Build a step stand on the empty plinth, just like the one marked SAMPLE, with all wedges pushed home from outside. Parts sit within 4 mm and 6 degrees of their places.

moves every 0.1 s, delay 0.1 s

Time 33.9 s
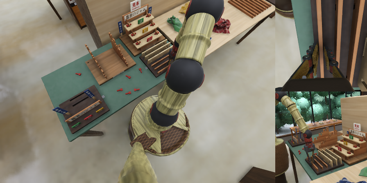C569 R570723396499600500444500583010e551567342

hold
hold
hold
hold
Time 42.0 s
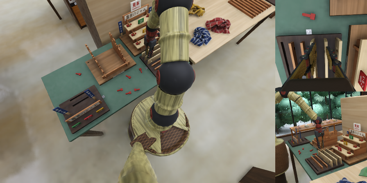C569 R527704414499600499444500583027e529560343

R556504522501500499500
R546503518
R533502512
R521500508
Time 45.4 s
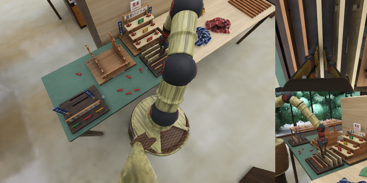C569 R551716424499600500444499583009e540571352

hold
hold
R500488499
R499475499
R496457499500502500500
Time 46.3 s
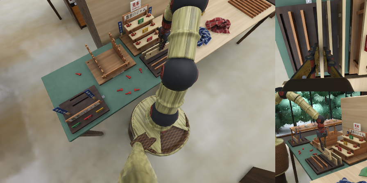C569 R545696424499600501452499588009e536561344

R443473500500537500500
R442479500500543501500
R446480499502545502500
R451481499506544504500
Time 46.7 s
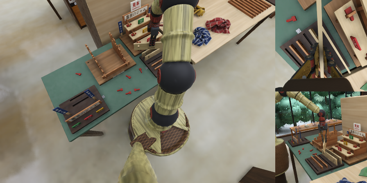C569 R521685424500600502509498600009e525554338

R455480499511543505500
R457480499514542508500
R459479500516542511500
R460480500516540514500
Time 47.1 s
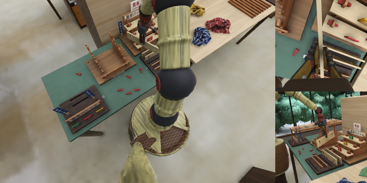C569 R506679425497598518558487581009e520549330

R462480501515539517500
R462480501515537521500e492488478
R463480501515535524500
R464480500514532526500
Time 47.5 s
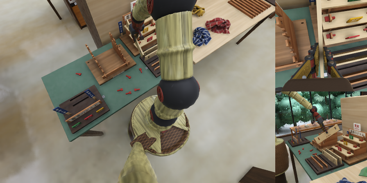C569 R491672426490590542593493537009e516544319

R466481499513530528500
R468482500512526528500
R469483500510522528500
R468484500509520529500
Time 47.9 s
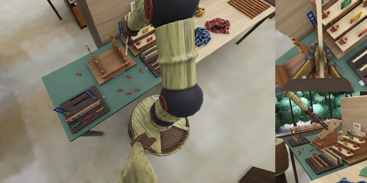C569 R476665427479574565595530496009e515542310

R463481500510519534500
R460480499510518538500
R457480500509515541500
R455482500508510543500
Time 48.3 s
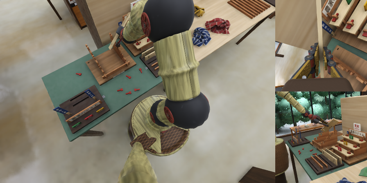C569 R461658428467550580566573481009e512547307

R452488500507505544500
R452496499506500542500
R454505499507496535500
R458515499508494526500
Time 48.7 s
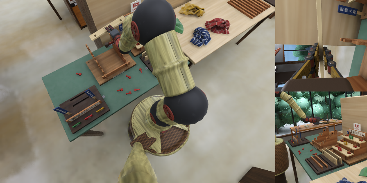C569 R444655428452523584521597485009e507554312

R462528499509495516500
R468538498509497509500
R478545498507499505500
R488543498
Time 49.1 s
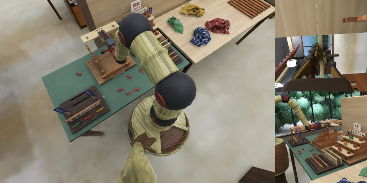C569 R428670428444502583501600498009e493576327

R497533499
R501521499501499500500
R502509499
hold
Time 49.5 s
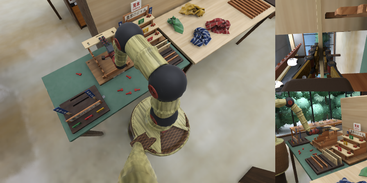C569 R427680427444500583500600499009e490585332

hold
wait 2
R502499501
R503498501
hold
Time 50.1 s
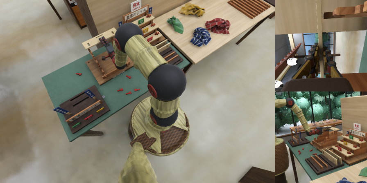C569 R427680428444501583500600499009e490585332

R502498500
hold
hold
R500500501500501501500
R499501502501501501500
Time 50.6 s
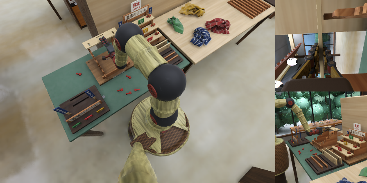C569 R427680428444501583500600499009e490585332

R499503502
R501502501
R502501499
hold
